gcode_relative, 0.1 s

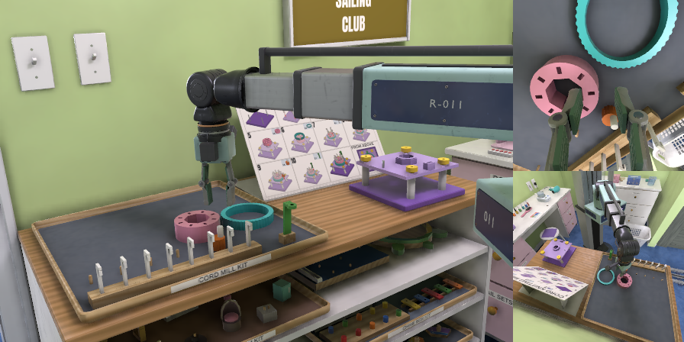R 584 -347 85, 0 0 -100, -97 23 0, 37. Base. Camera 471 619 421, 3 -96 -28, -100 -2 -5

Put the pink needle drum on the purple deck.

G91 G1 X1.7 Y1.3 Z-3.6 A-0.1 B0.0 C0.2 S37.0
